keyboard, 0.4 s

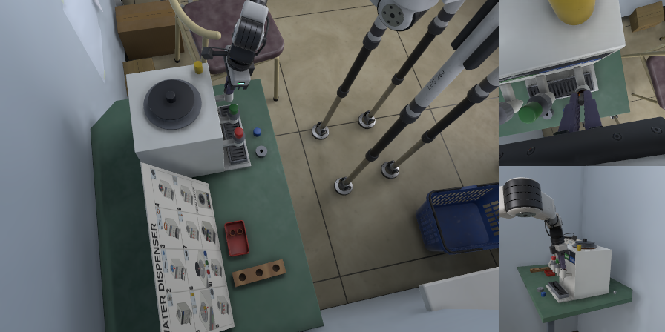R -13 939 594, -20 98 -4, -20 0 98, 9. Base. Camera 1121, 5 94 35, 100 -5 0

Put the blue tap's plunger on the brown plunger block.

> r31 s1 x3
